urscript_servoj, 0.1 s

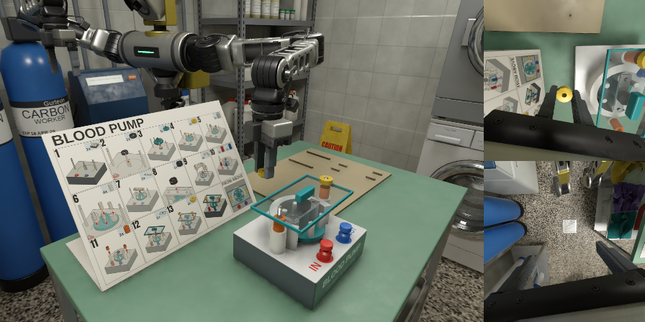R joints 122 52 -90 128 -59 98 -102, 295 -171 314, 0 0 -100, 0 100 0, 110. L joints 65 102 -71 98 95 -84 -29, 301 549 156, 0 -1 -100, 44 90 -1, 27. Torso joints 475. Base. Camera 841 825 440, -78 -48 -40, -53 85 1
servoj([2.1268, 0.9122, -1.5650, 2.2332, -1.0283, 1.7048, -1.7814]) # right
rq_move(0) # right
servoj([1.1418, 1.7727, -1.2374, 1.7117, 1.6534, -1.4717, -0.5084]) # left
rq_move(193) # left
set_torso([0.475])
set_base([0.000, 0.000, 0.0000])

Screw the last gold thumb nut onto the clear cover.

servoj([1.1609, 1.6335, -1.1492, 1.4986, 1.5962, -1.5841, -0.4640]) # left
rq_move(255) # left
set_base([0.000, 0.000, 0.0003])
